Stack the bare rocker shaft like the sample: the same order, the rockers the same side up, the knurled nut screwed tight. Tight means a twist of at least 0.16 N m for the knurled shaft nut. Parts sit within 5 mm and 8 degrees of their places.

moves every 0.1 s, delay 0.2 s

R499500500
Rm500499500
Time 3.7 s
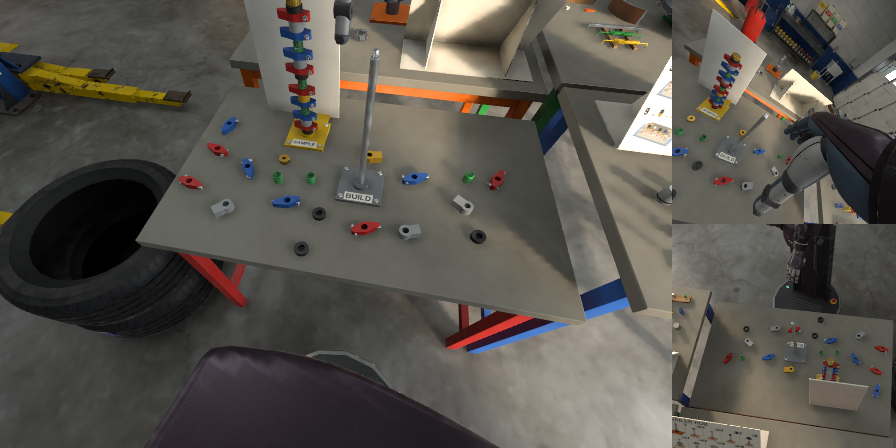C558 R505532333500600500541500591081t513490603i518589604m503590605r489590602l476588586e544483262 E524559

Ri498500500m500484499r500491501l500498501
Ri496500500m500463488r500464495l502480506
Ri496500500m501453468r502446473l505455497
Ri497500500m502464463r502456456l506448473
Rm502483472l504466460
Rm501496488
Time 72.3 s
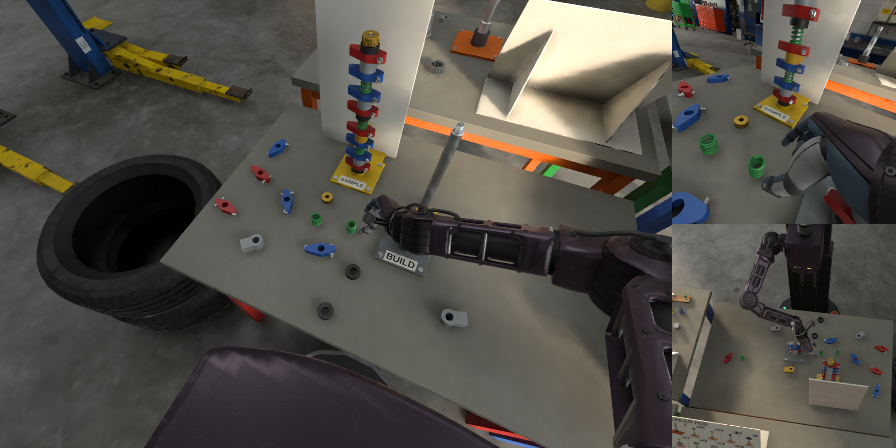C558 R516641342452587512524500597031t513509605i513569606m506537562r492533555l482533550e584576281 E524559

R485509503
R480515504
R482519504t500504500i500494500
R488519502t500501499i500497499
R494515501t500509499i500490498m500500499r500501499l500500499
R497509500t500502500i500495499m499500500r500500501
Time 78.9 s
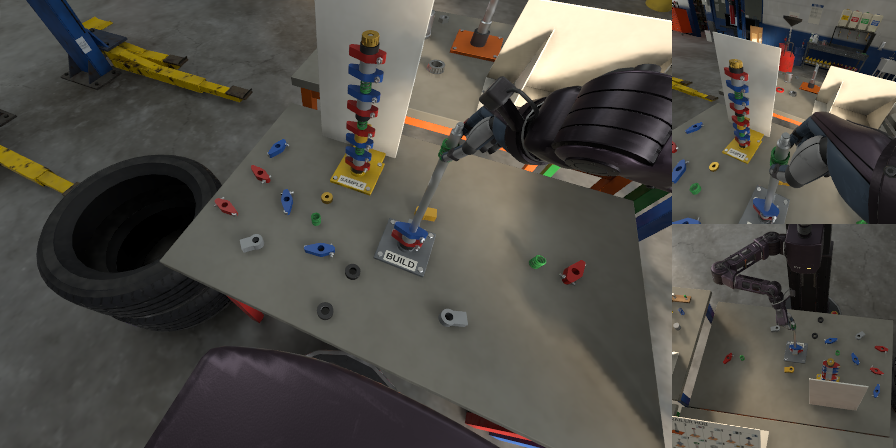C558 R540578331454587520541500591008t512526604i512555605m506538553r491536547l482535542e605538259 E524559

R499553500
R499553500
R499554499e497535501
R499553499t503519493e496534500
R498553499e495534499
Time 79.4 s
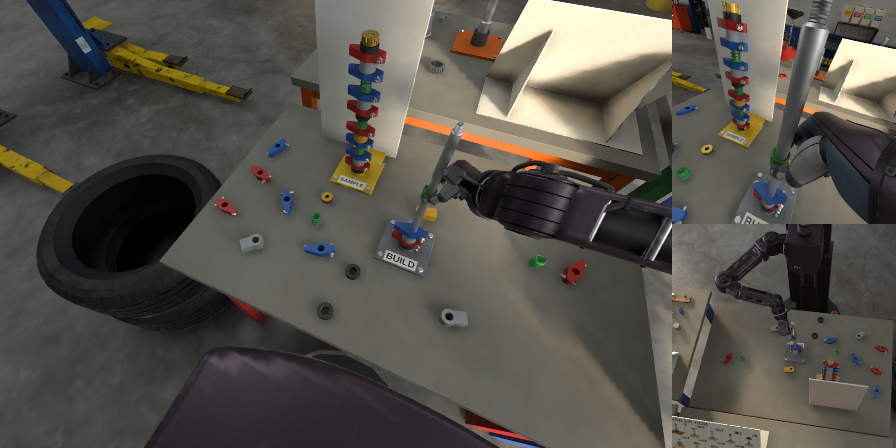C558 R540604331454587520541500591008t512526604i512555605m506538553r491536547l482535542e605554261 E524559

R499548499e494531499
R499538499
R499526500
R498514500
R498506500
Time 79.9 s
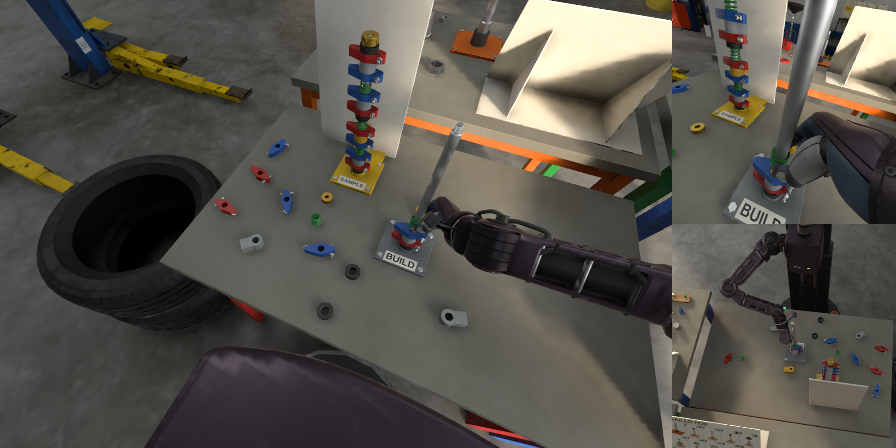C558 R540627331454587520541500591008t512526604i512555605m506538553r491536547l482535542e603569261 E524559

hold
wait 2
R499499499t501510497i502489497
R499498499t500499500i500499500
R499497500t500498500i500502500
R499495500t500496500i500504500
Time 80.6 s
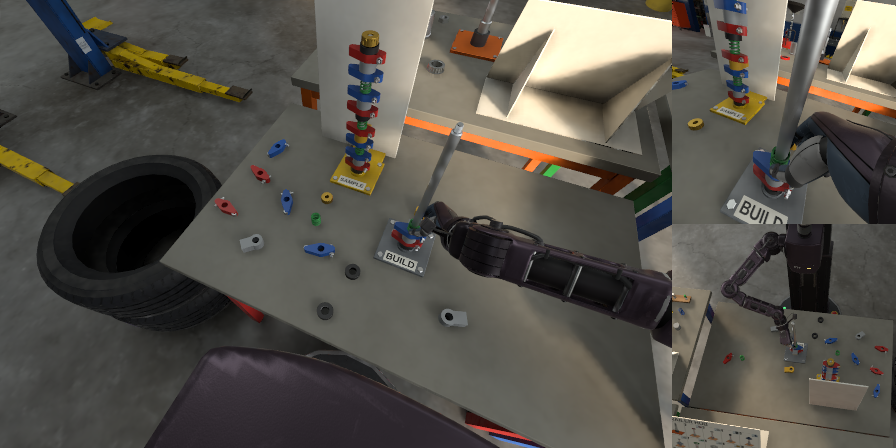C558 R540629331454587520541500591008t512526604i512555605m506538553r491536547l482535542e602572261 E524559

R501490499t500489500i500510500m500499502r500500501l500500501
R505483497t501482500i501517500m500499505r500499504l500498504
R513477494t501485500i500512500m500498506r500499503l500499503
R519474489500499500500m500499506r500499505l501498505
R519477484500497500500t500497500m500500504r500500503
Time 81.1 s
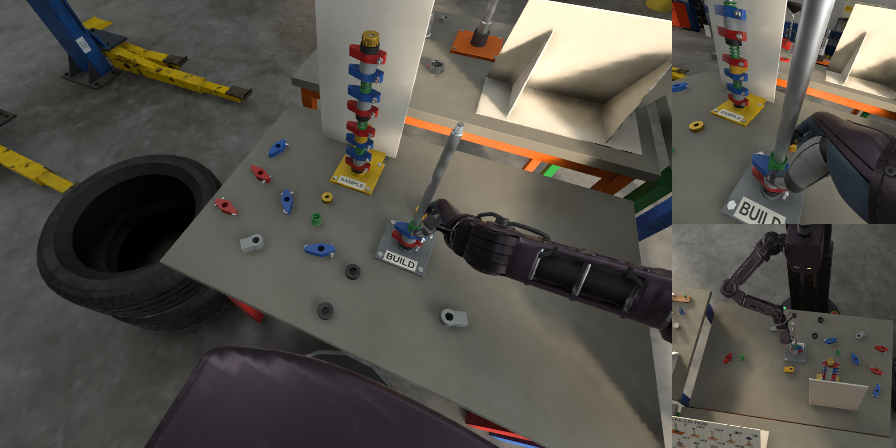C558 R541626330454587520541500591024t512515605i512566606m506537555r491535548l482535544e603570260 E524559

R512483478500495500500m500501503r500500503l501499503e514481475
R496488469500493500500e511486478
R480491463500491500500r500500502l500500501e506496484
R464498470499489500500l500500501e499506501
R453506483499487500500e490513521
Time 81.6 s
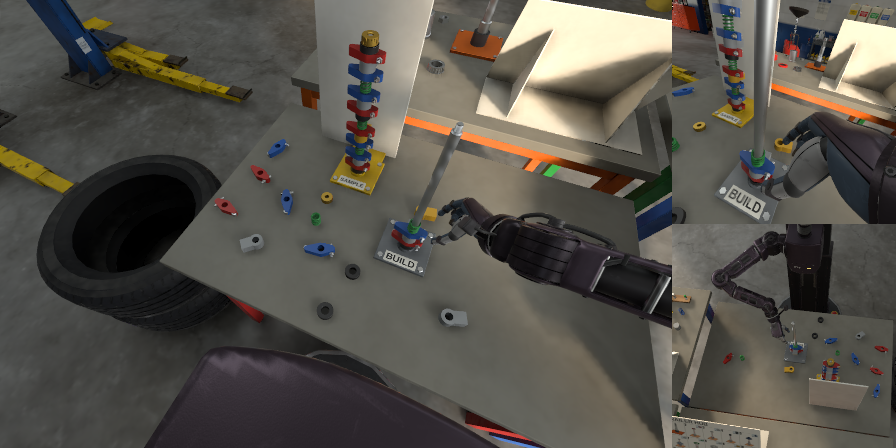C558 R547616321453587518536500593036t512506604i512573606m506537562r492535554l482532549e610561249 E524559

R448512499500486500500r500499501e481514538
R448517509500487500500
R450520516500489500500
R452521520500491500500
R454524522500492500500e465520538
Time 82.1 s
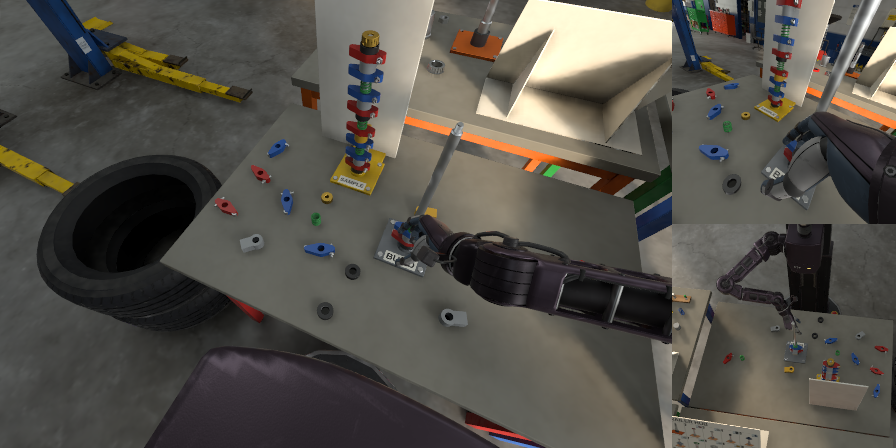C558 R526619314451587508516500599036t512506605i512573606m506537562r492534556l482532550e604566260 E524559

R457527523500494500500e465519533
R460531522500495500500e464522527
R465533521500496500500e465523521
R475532516501496500500e473520513
R486527510501496500500
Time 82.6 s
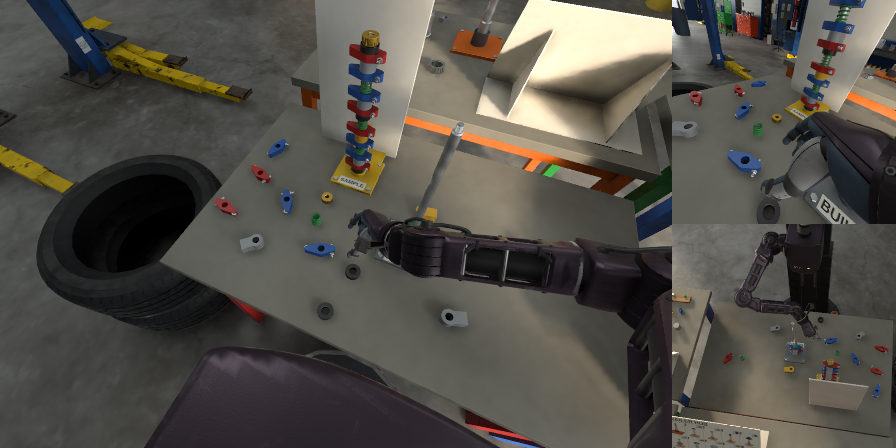C558 R505631324450587501503501600036t512506605i512573606m506537562r492534556l482532550e588576277 E524559

R494517504
hold
hold
R500500499500500500500
hold
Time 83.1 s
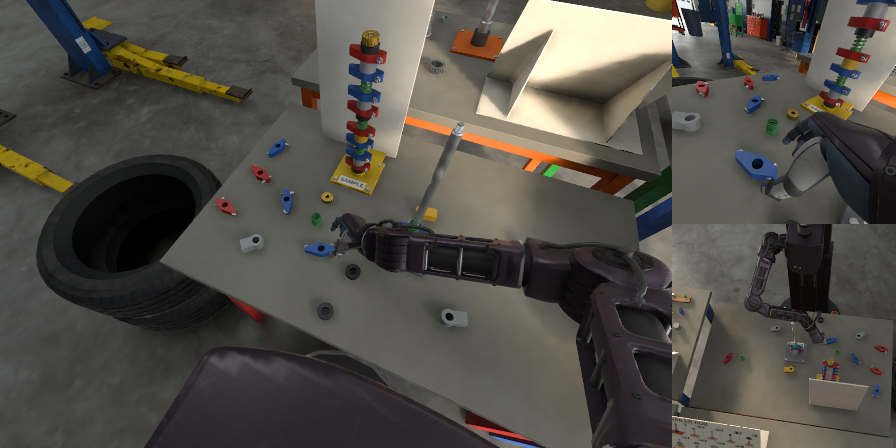C558 R498642329450587499497500600036t512506605i512573606m506537562r492534556l482532550e579583281 E524559

hold
R490505500t500505500i500496500
R482512499
R479518499i500496500
R484520499500499500500t500504500i500496500
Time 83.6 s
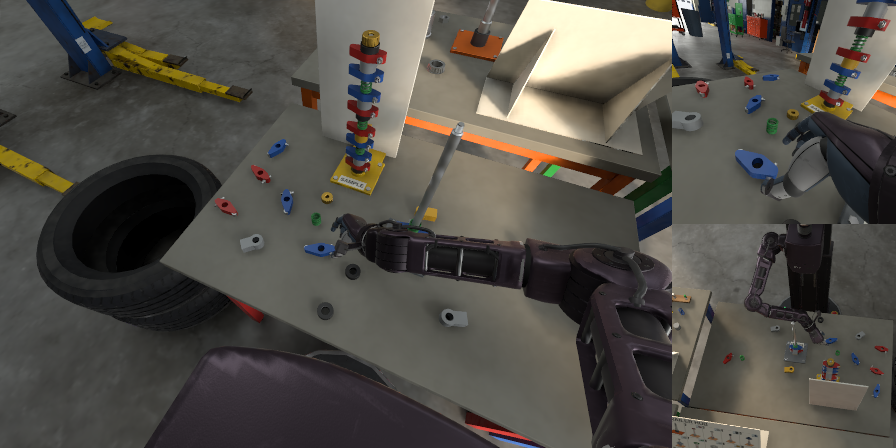C558 R497643329450587499497500600035t512507605i512572606m506537562r492534556l482532550e579583281 E524559

R491518500t500504500i500495500
R497513500
Rt500503500i500496500
R499502499t500510498i501489498m500500498r500500498l500501499
Rt500501500i500499500m499500500r500500499l500501500
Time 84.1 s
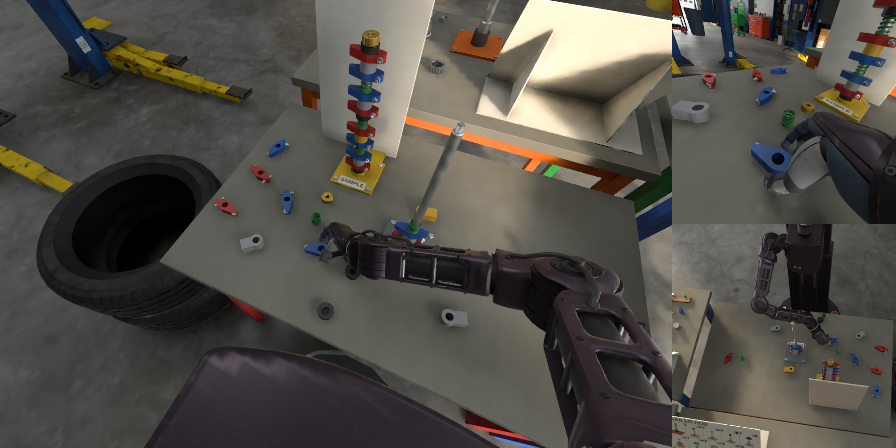C558 R491651329450586498496500600025t513514605i512565606m506537562r492534556l482532550e572590281 E524559

Ri500502500r500500501
Ri500506501m500500501r500500501l500500501
Rt500504500i500496500m500500501
Ri500495500
Rt500506500i500494500
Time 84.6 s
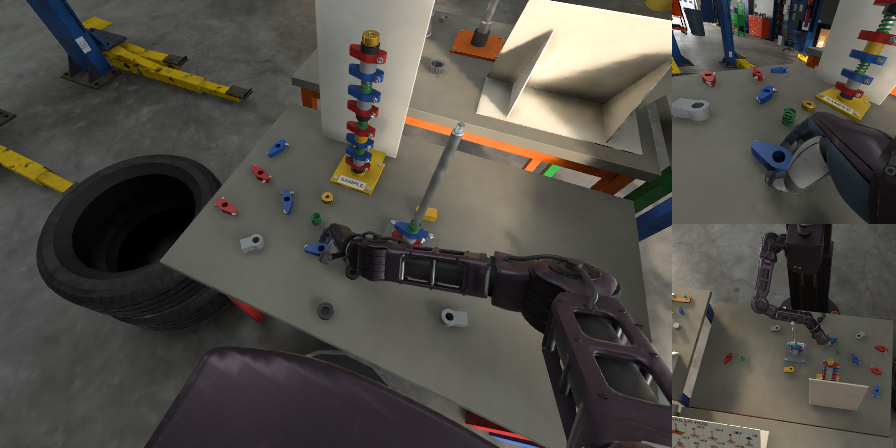C558 R491652328450586498497500600021t513516604i513563605m505537562r492534556l482533550e572591280 E524559

Rt500504500i500495500
Rt500499500i500499500
Rt501507498i501492498m500500499r500500499l501500499
Rt501515496i502484495m500500497r500500497l501500498
Rt502521494i503480493
R500497500m500500497l500500498
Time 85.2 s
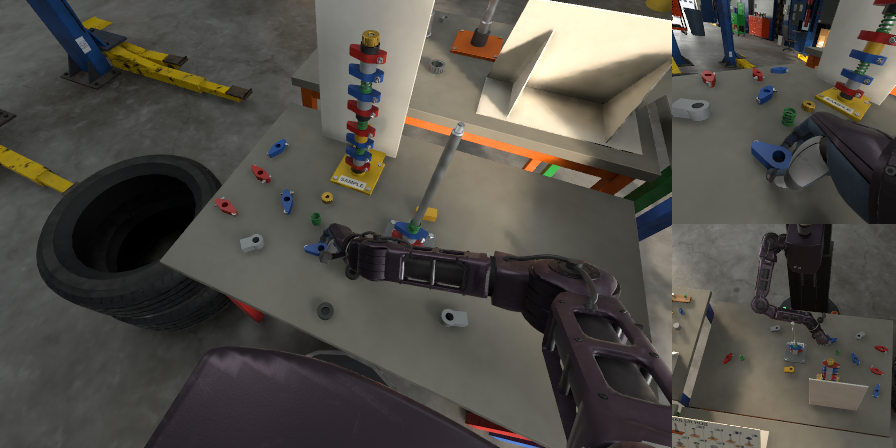C558 R491652328450586498497500600015t513520604i513558606m505537562r492534555l482533550e572591280 E524559

R500494500t502521493i503480493m500500497r500500498l500500498
R499488501i502480493r500500498e502490505
R499482500m500500497r500500498l501500498e504486507
R500475500500501499500
R501471499500503499500t503520494m500500498r500500498l500500498
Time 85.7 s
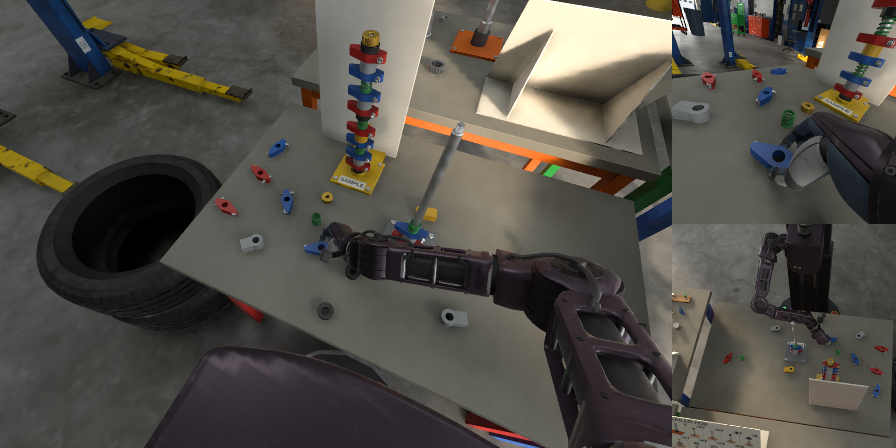C558 R491650328450586498497500600012t512522604i514556605m505537558r492533552l482533547e573590281 E524559

R504463500500505500500m500500498r500500498
R508454500500508500500e513477504
R513446500500510500500m500501498r500501498l500501499e515471504
R516444500500510500500e515467504
R518444500500510500500e516466502
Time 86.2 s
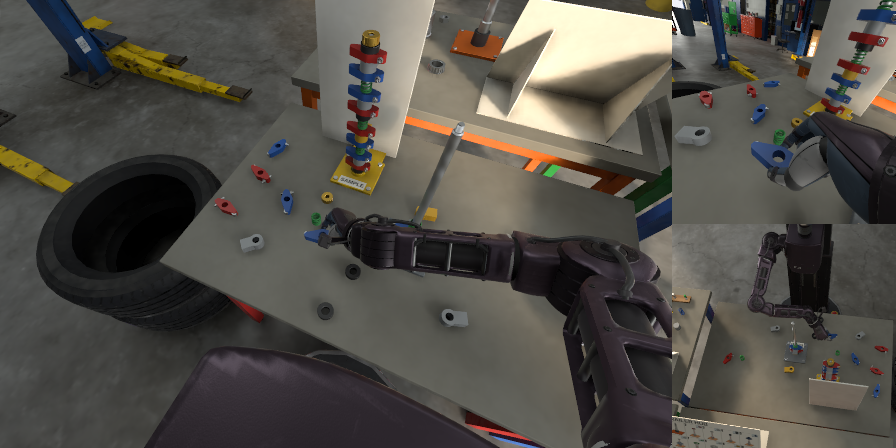C558 R492634329450587501503500600012t513522604i513556605m505537554r492533549l482533545e577581284 E524559

R518445500500509500500e514465501
R518444500500509500500r500501499l500501499e513462500
R518444500500508500500e513461498
R518444500500507500500e512459496
R518444500500506499500
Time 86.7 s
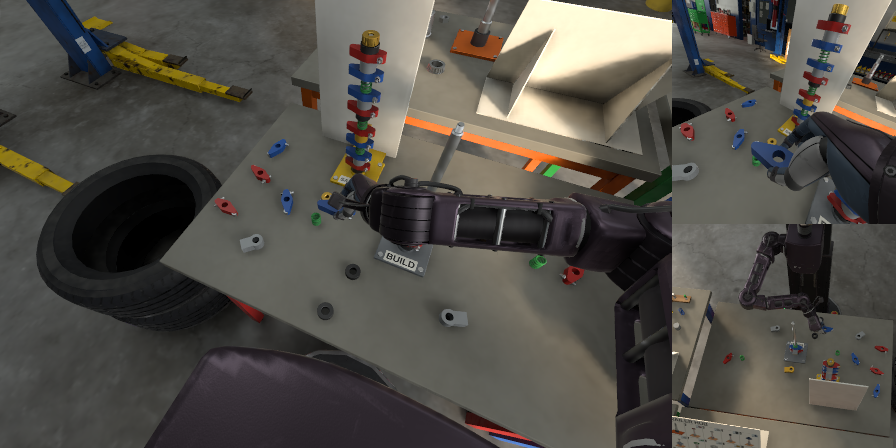C558 R501607329451587510520500598013t513522604i513556605m505538553r492534548l482535544e584565284 E524559

R518444500500505499500r499501500e511443490
R518444500500505500500e510433484
R520444500500505500500e512440478
R523446500500504500500e512458475
R528449501500503500500
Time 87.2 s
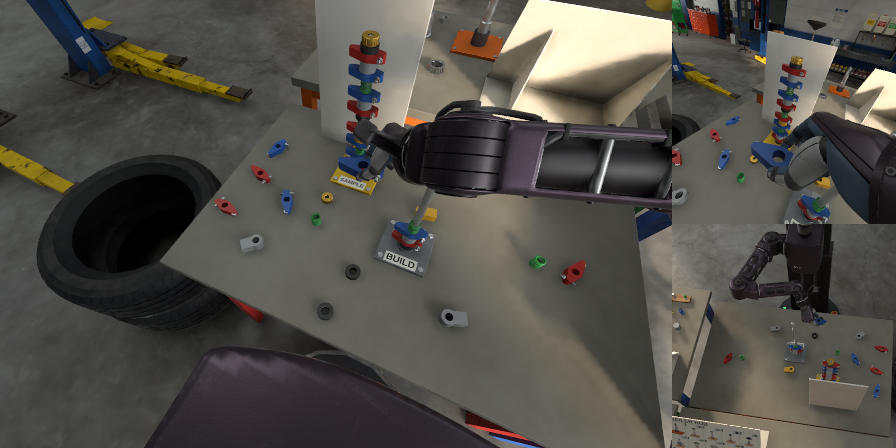C558 R511580329452587515530500596013t513522604i513556605m505538553r491536547l482535543e590540280 E524559

R533454502500503500500
R540466502500503500500
R548482503500503500500
R546498503499503500500
R535509503500504500500
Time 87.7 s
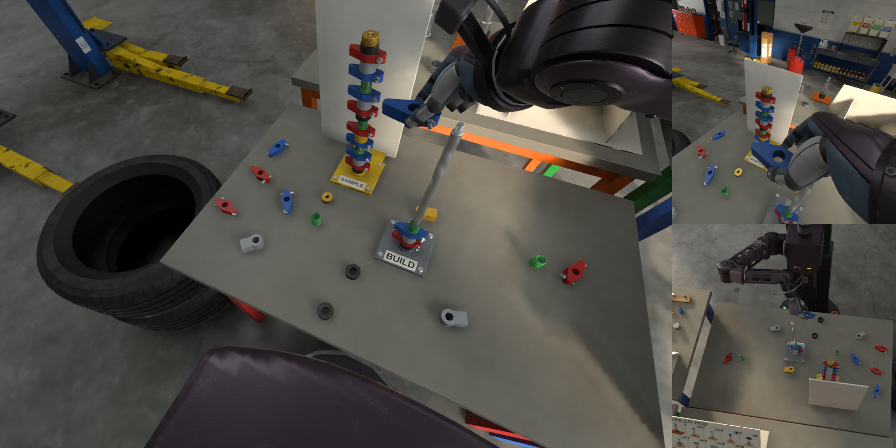C558 R526557330453586518535500593013t513522604i513556605m505538553r491536547l482535543e597526267 E524559

R519512502500504499500
R507508501
hold
hold
hold
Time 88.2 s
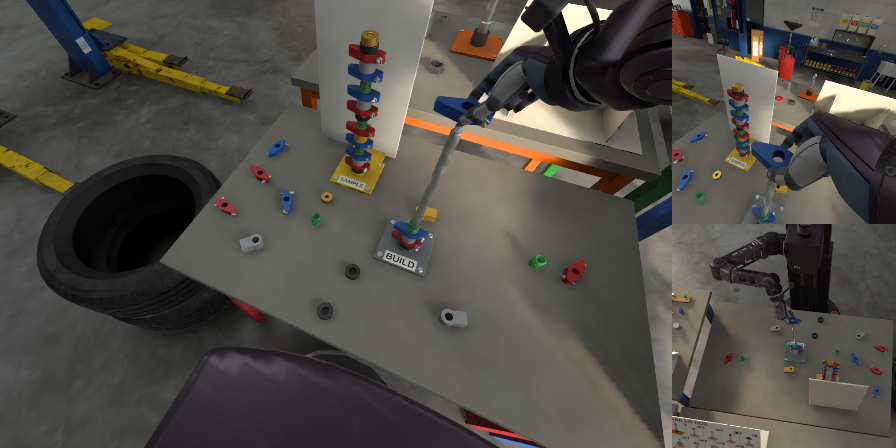C558 R541559331454587520540500591013t513522604i513556605m505538553r491536547l482535543e604531258 E524559

hold
R497503499500499500500e500499499
R496507499500498500500e501501499
R497510499
R499510500
R499511500
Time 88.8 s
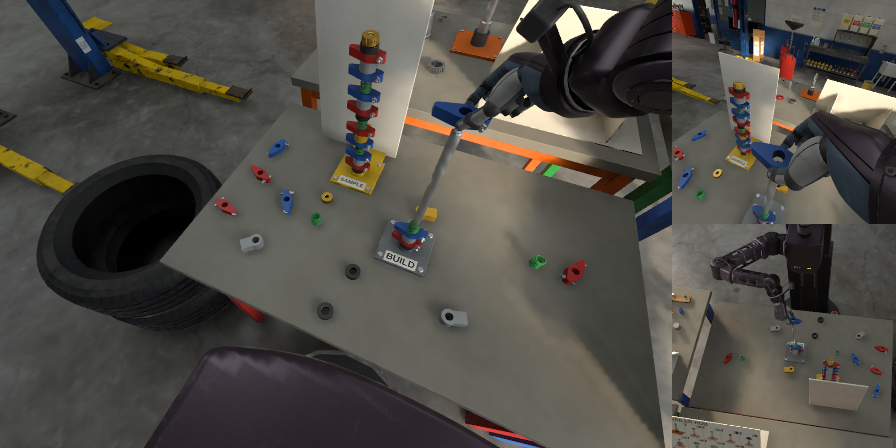C558 R540561331454587520539500592013t513522604i513556605m505538553r491536547l482535543e604531258 E524559

R498513500
R498521499
R499529499
R499542500
R498551500e504528502
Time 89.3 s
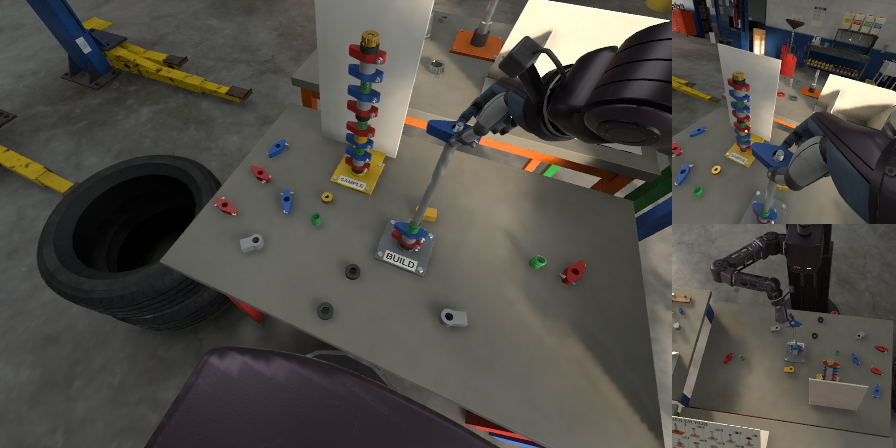C558 R541569331454587520539500592013t513522604i513557605m505538553r491536547l482535543e605535259 E524559

R498556500e503532502
R498557500e501533503
R498558500
R498557500
R499556499
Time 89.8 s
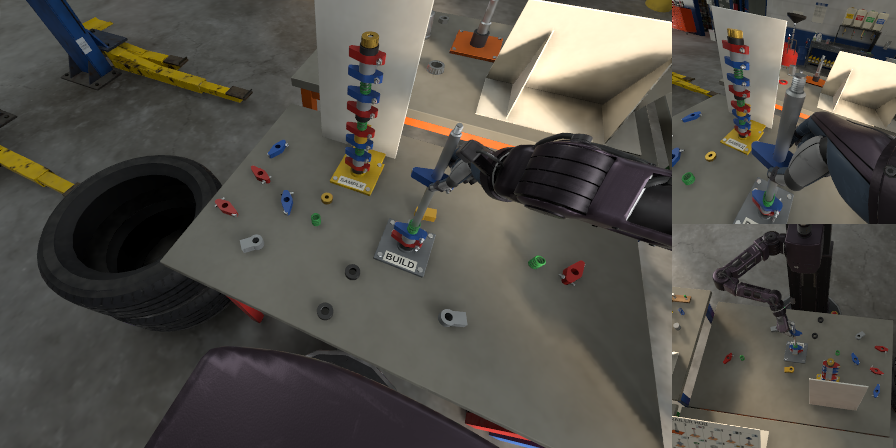C558 R540594331454587519539500592013t513522604i513556605m505538553r491536547l482535543e606549260 E524559

R498555499e495535499
R499547499
R499535500
R499520500
R498510500
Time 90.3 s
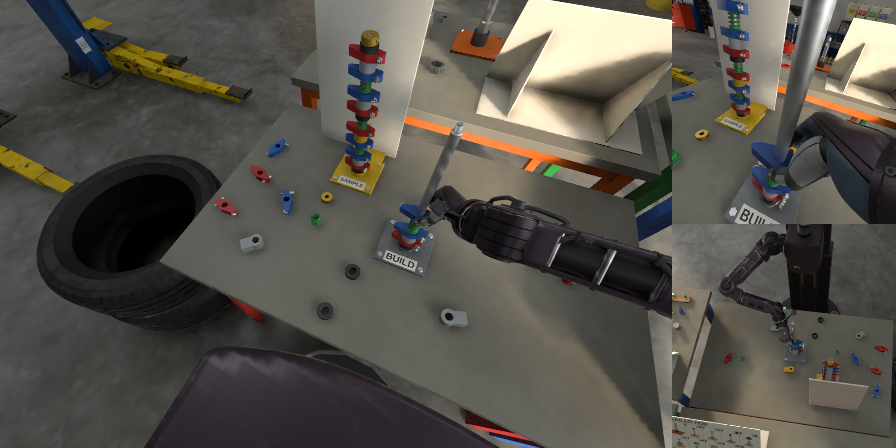C558 R540619331454587519539500592013t512522604i513556605m505538553r491536547l482535543e604566260 E524559

hold
hold
R499500500
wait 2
R498499500t502511497i501490497
R499498500t499500500i500499500
R498497500t500498500i500502500
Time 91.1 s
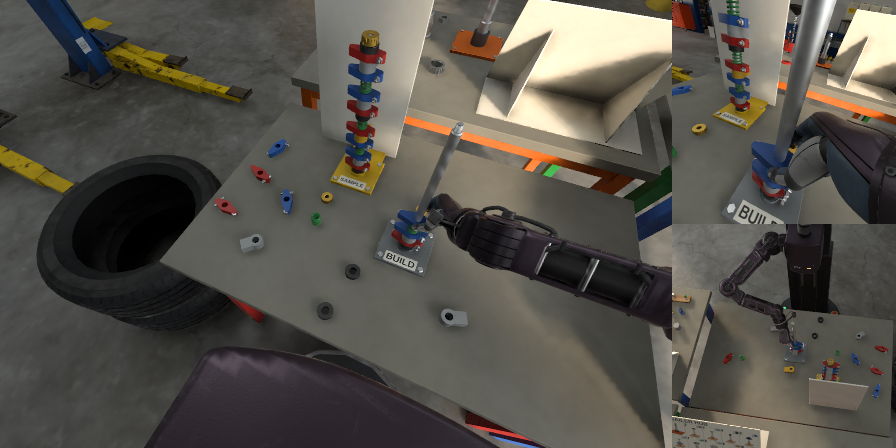C558 R541624331454587520539500592013t513522604i513556605m505538553r491536547l482535543e603570260 E524559

R499495500t500496500i500504500
R501490498t501490500i501510500m500499502r500500501l500500501
R506483497t500478500i500522500m500499505r500499504l500500503
R513477494t500478500i500521500m500498506r500499503l500499503
R521475492m500499506r500499505l501498505e514476481
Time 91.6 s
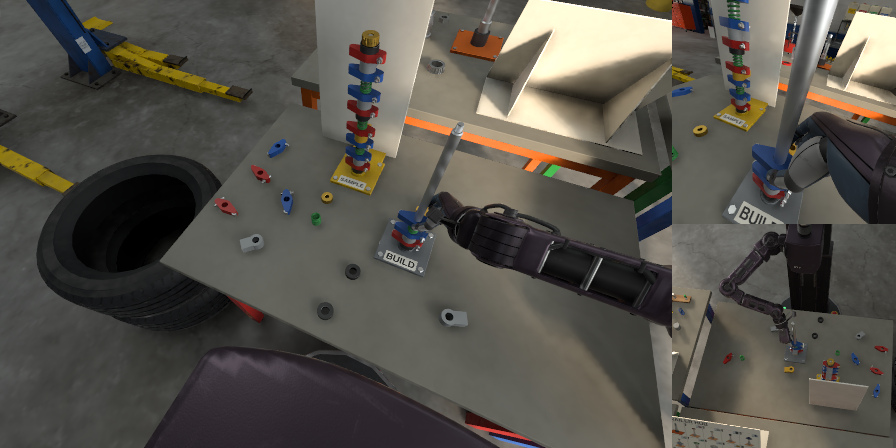C558 R541622331454587520539500592020t512517604i513562605m505538553r491536547l482535543e604569259 E524559

R527482493m500500504r500500503l500499503
R530492498m500501503r500500503
R534508511l500500501
R537521524500499500500t500501500r500500502
R530533535
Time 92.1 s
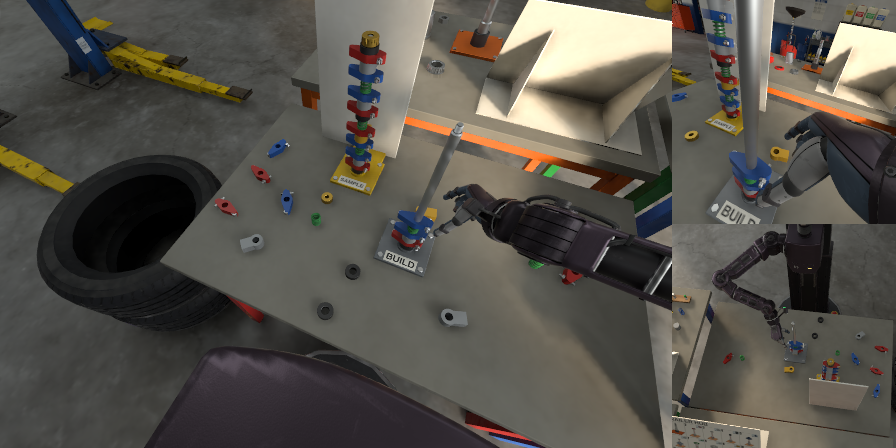C558 R551613329454587520539500592052t512495604i513582605m505536561r491535553l481534548e609561251 E524559

R519540539500499500500l501500501e486511529
R504544540r500499501e479521536
R494544536500502499500e476528533
R490541525500503499500l500499501e477532524
R491532514500503499500e483526514
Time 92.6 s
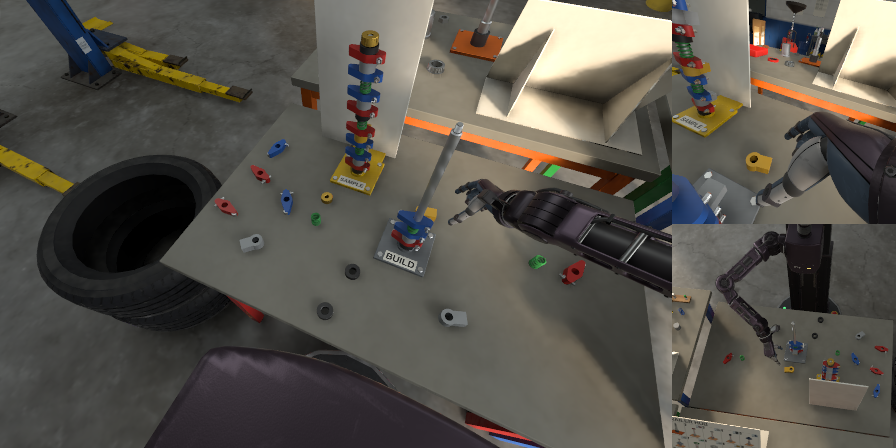C558 R563628344453586519537500593051t513496604i513583605m505537562r491534555l482534549e605564259 E524559

R494518505e491516505
R496507501501501500500e496508502
R499501500e499502500
Re500501499
hold
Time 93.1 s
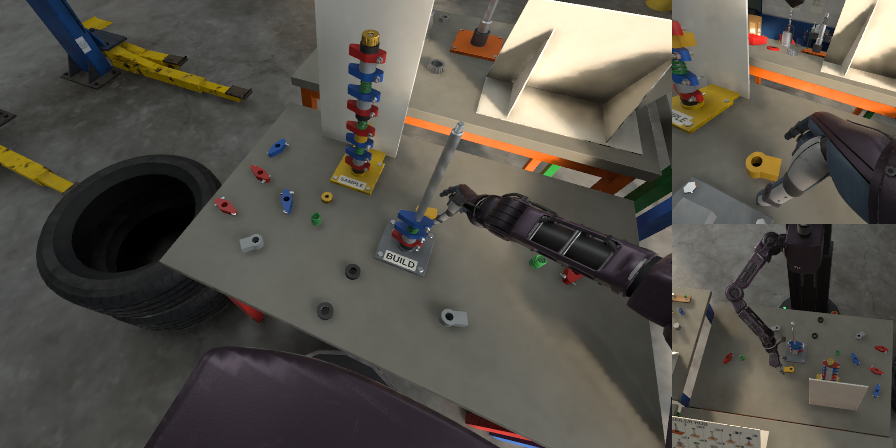C558 R561641351454587520540500592051t512496604i513583605m505537562r491534556l482533550e598574266 E524559

R500502502
R502506507
R503510511
R504511513
R504514510
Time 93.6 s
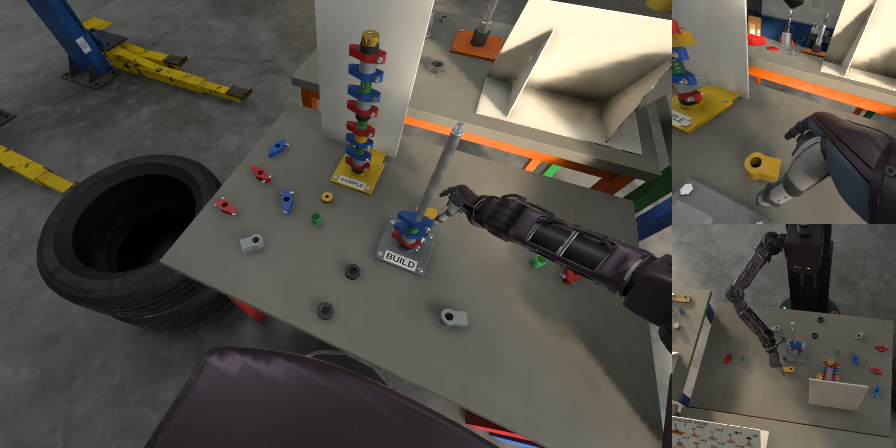C558 R561643352454587520540500591051t512496604i513583605m505537562r491534556l482533550e597575267 E524559

R502519505
R502518503
R506510508
R510503513
R510500516
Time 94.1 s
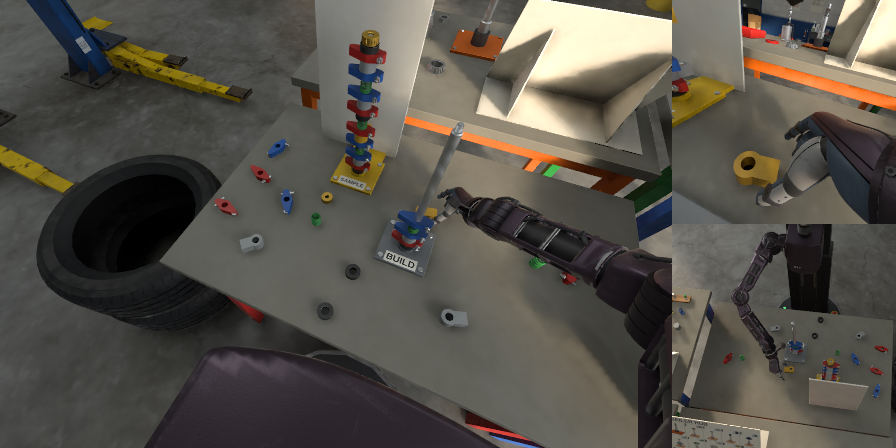C558 R563650356454587520540500592051t512496604i513583605m505537562r491534556l482533550e592578271 E524559

R507499517
R504499518499501500500
R501499519
R500498520500501499500e467489528
R496497519501500499500e471500520
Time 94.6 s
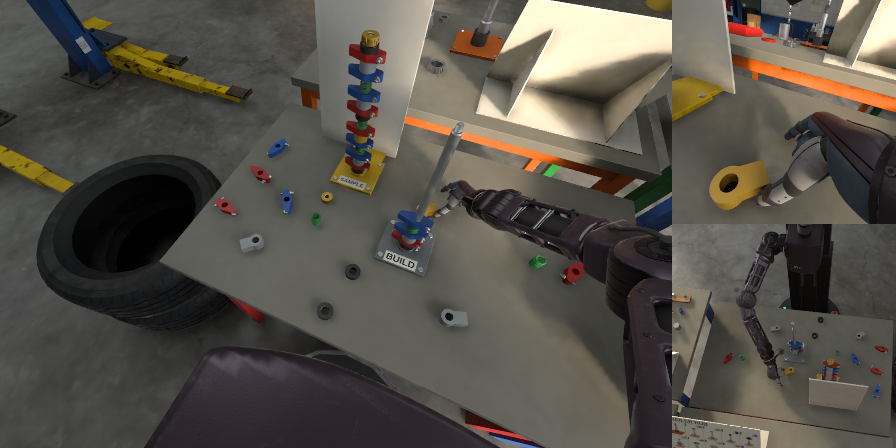C558 R567652363454586520540501591051t512496604i513583605m505537562r491534556l482533550e585573281 E524559

R493499517e476508511
R493495513e485504506
R496487505e502492502
R498481492
R496482475
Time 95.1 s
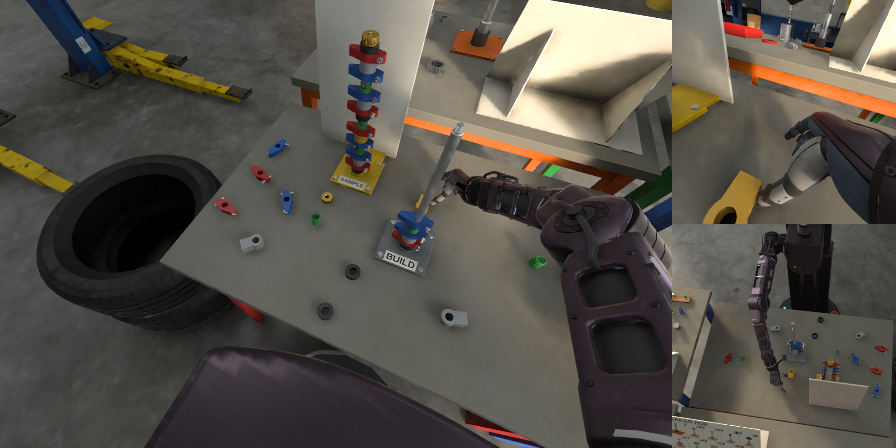C558 R565651372454587520540500592051t512496604i513583605m505537562r491534556l482533550e572572290 E524559

R492484464
R490485461e542491468
R491488470e527493477
R494494484
hold
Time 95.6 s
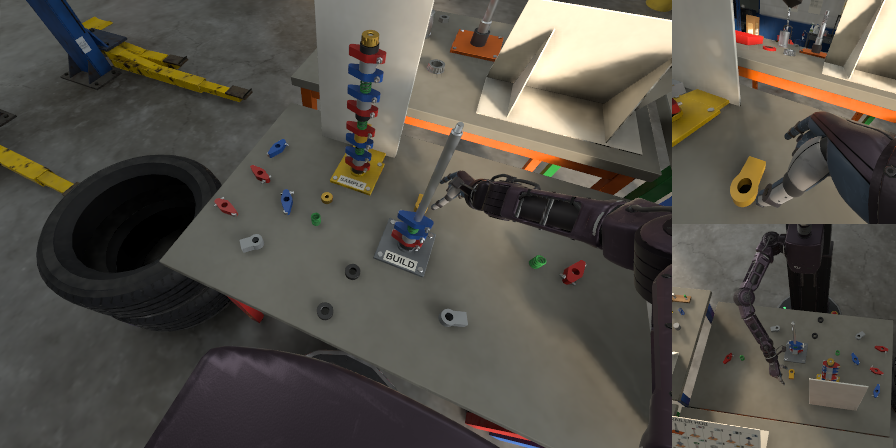C558 R563643362455587521541500591051t512496604i513583605m505537562r491534556l482533550e589565280 E524559

hold
hold
hold
hold
R499499499
hold
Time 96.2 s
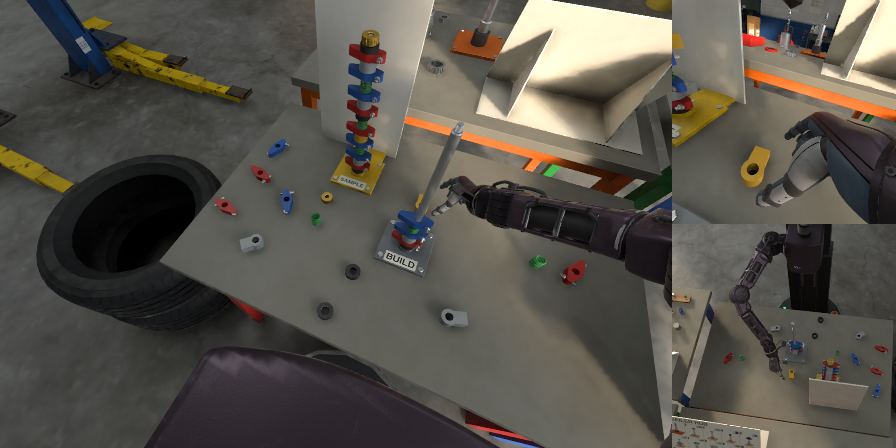C558 R562641357454587520541500591051t512496604i513583605m505537562r491534556l482533550e592564277 E524559

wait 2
R490506503t501505500i500495500
R482512507500499500500
R479518508t500505500
R484520506500499499500t500505500i500496500
R491518503t500506500i500495500r500500499l501500499
R496512501500499500500t500502500i500497500r501500500l501500500
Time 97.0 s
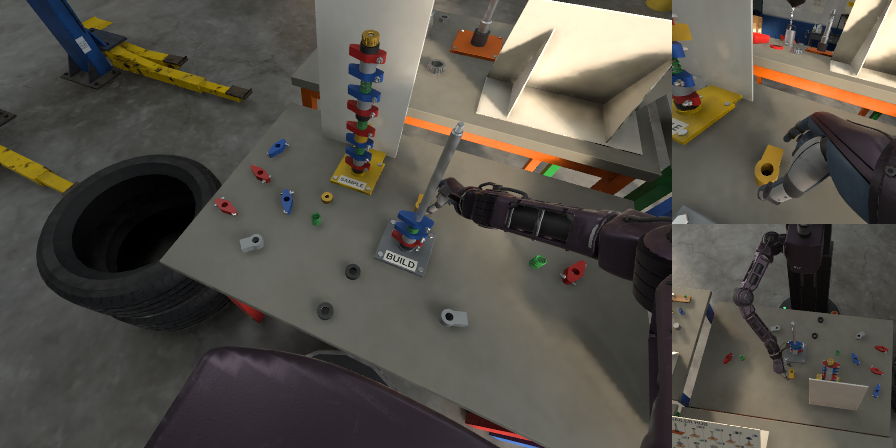C558 R557646360454586520540500592043t513501604i513577605m505537562r491534556l482533550e589568279 E524559

R499506500t500508500i500493500r500500499l500500499
Rt500499500i500501500r500501500l500501500
Rl500501500
hold
hold
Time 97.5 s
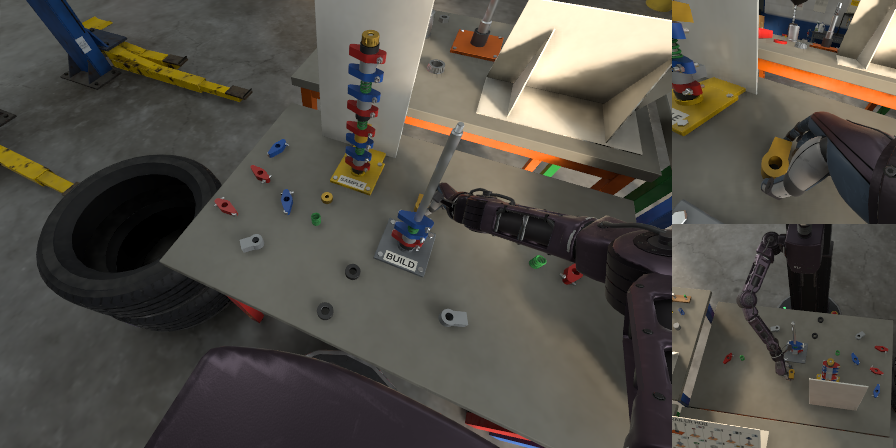C558 R555651360454587519539500592035t513507605i513572606m505537562r492534555l482533550e586573280 E524559

Rt500505500i500496500r500499500l500499500
hold
Ri500496500
Rt500504500i500496500
Rt500499500i500495500
Rt500503500i500497500
Rt500511499i500490499m500500498r500501498l500501499
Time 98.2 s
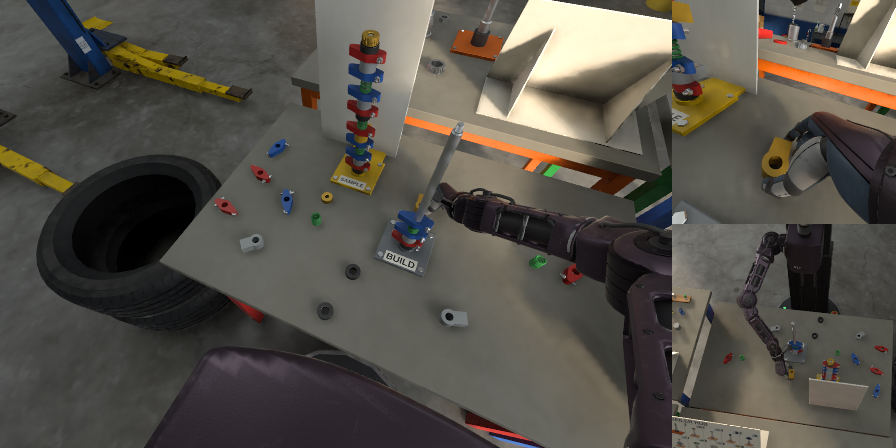C558 R555651360454587519539500592032t513509605i513570606m505537562r492533555l482532550e586573280 E524559

Rt501521497i501483497m500500497r500500497l501500498
R498497500t501522497i502480497
R498493500t501524496i502478496m500500497r500500498l501500498
R499487500r500500498l501500498
R499481500m500500497r500500498
R500474501r500500498l500500498
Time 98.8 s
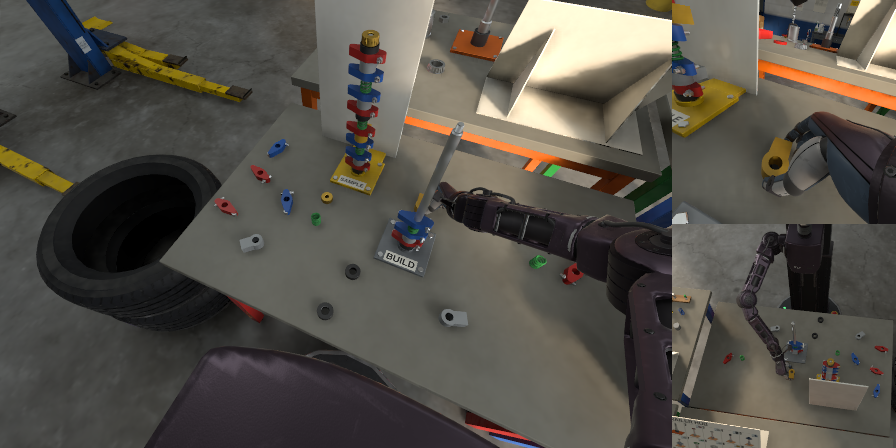C558 R555650361454587519539500592030t513511605i513568605m505537559r492533553l483533548e586572280 E524559

R501469501500501500500
R505462505500503500500i503478496m500500498r500500498l500500498e505465503
R510453509500506500500e502458506
R512444511500508499500e503453503
R510440508500508499500m500501498r500501499l500501499e506457495
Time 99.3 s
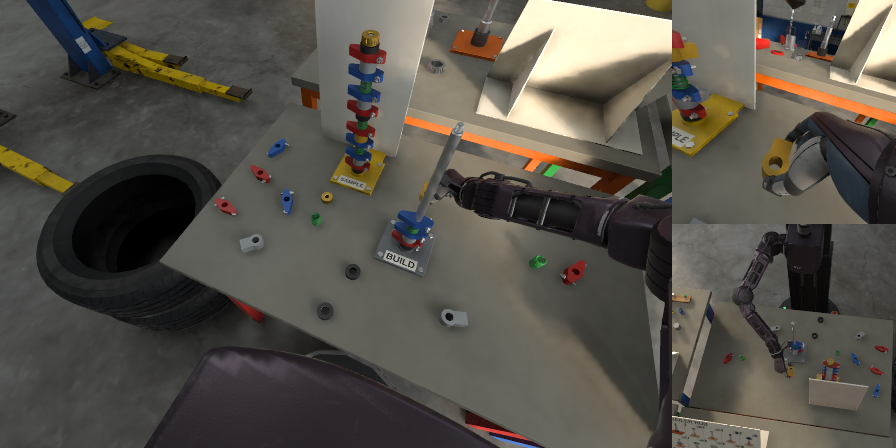C558 R556638361454587520541500591030t512511605i512568605m505537556r492533550l482533545e589561281 E524559

R504437502500507500500e510464489
R499439496500505500500e511467485
R494437492500503500500
R490438489500502500500r500501499l500501499
R488439487e501459485
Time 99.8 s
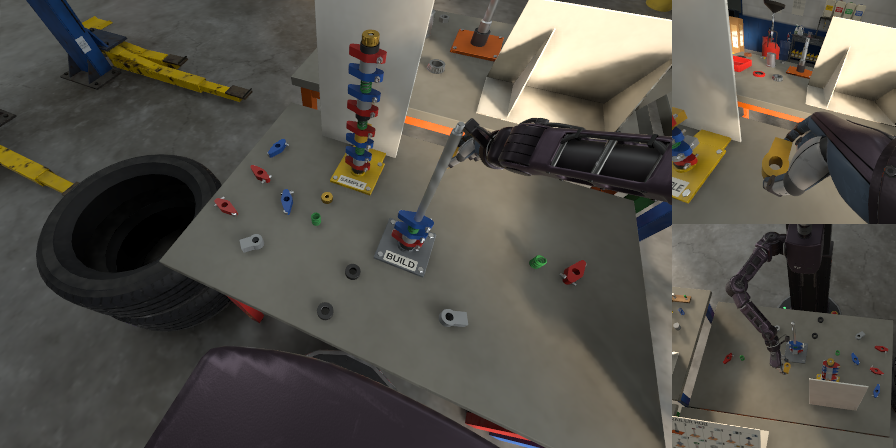C558 R560609364457587526552500586030t512511605i513568605m505538553r492534548l482534544e592542278 E524559

R486440485e498458484
R486441482e497459482
R484443480t502523496r499501499e497463480
R483444477e498466477
R481446473499498500500e498469476
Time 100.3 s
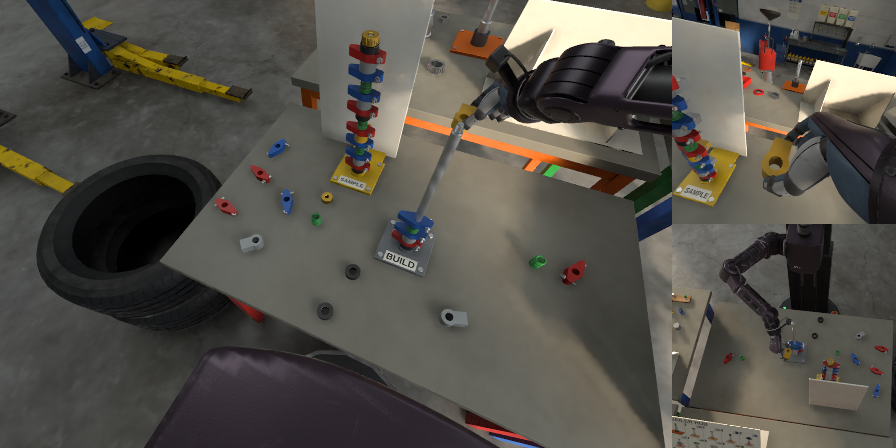C558 R556580358458587527553500584030t512511605i513568605m505538553r492535547l482535543e593522270 E524559

R478454466500495500500e501474473
R475467458500493500500e504480471
R477484458500492500500e506489474
R482500466499493500500
R489509479
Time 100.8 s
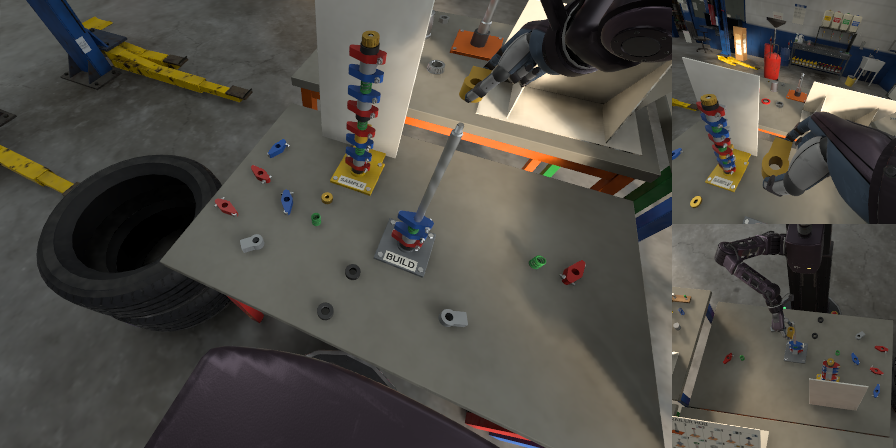C558 R547557343457587525549500587030t512511605i513568605m505538553r491536547l482535543e593508257 E524559

hold
R498503498500499500500
hold
hold
R498504500
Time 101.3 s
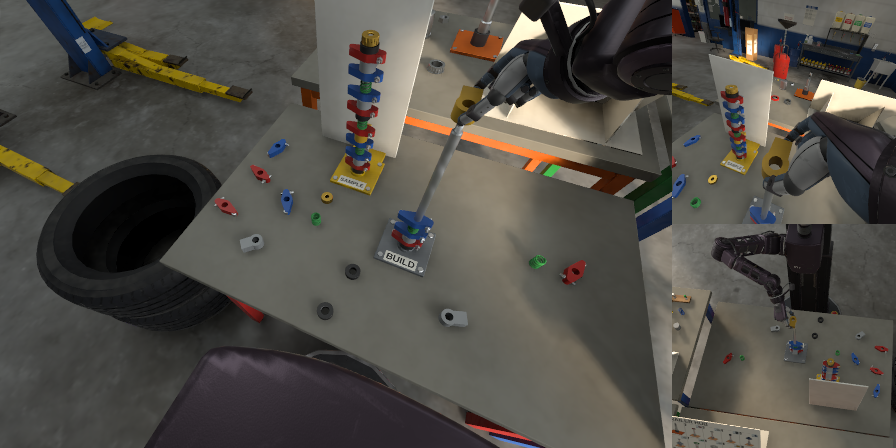C558 R542558334455587522544500590030t512511605i513568605m505538553r491536547l482535543e595508253 E524559

R498508500500501500500
R498510499
R498510499t503523496
R499511499
R499513500
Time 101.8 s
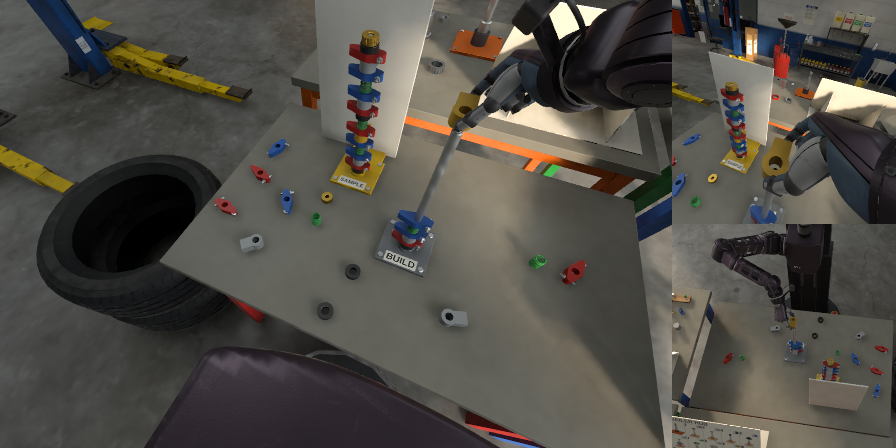C558 R542561333455587522544500590030t512511605i513568605m505538553r491536547l482535543e596509253 E524559

R499520500
R499528500e504513509
R498540500e505521514
R498548500e506529517
R498552500e507536518
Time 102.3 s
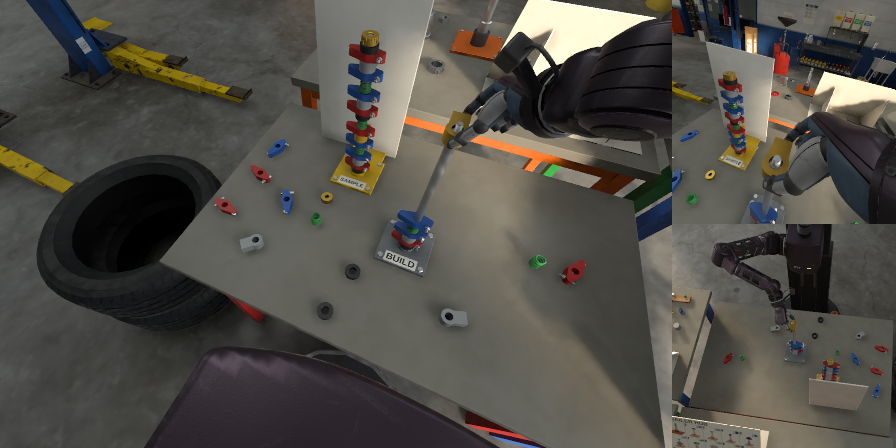C558 R542569333455587522544500590030t513511605i513568605m505538553r491536547l482535543e597513256 E524559

R498553500e507540517
R498553500e506542515
R498553500e505543513
R498553500e502543512
R498551500e502541509
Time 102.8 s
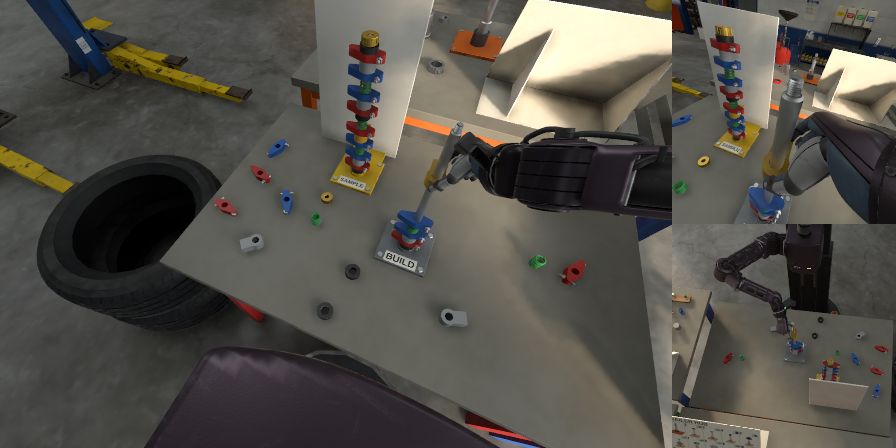C558 R542594333455587522544500590030t512511605i513568605m505538553r491536547l482535543e600530265 E524559

R498543500
R499533500
R499520500
R499509500
R499502500
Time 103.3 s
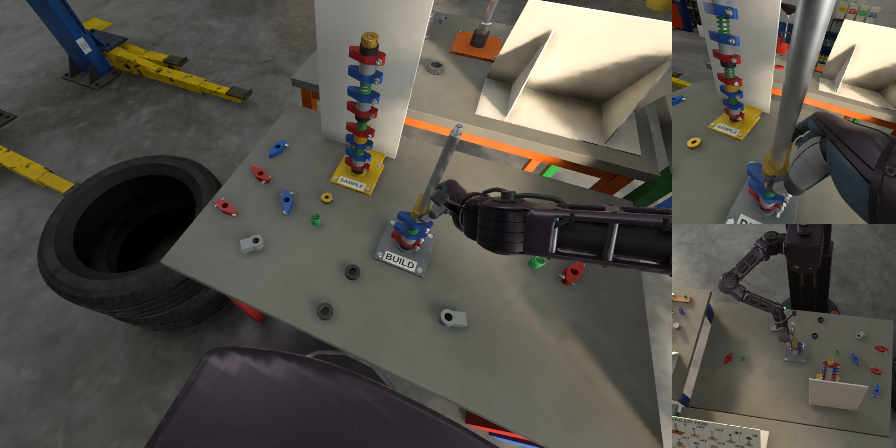C558 R542617333455587522544500590030t512511605i513568605m505538553r491536547l482535543e601549269 E524559

hold
R498500500
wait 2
Rt502512499i501489499
R498498500t500499500i500499500
R498497500t500498500i500502500
R499495500t500496500i500504500
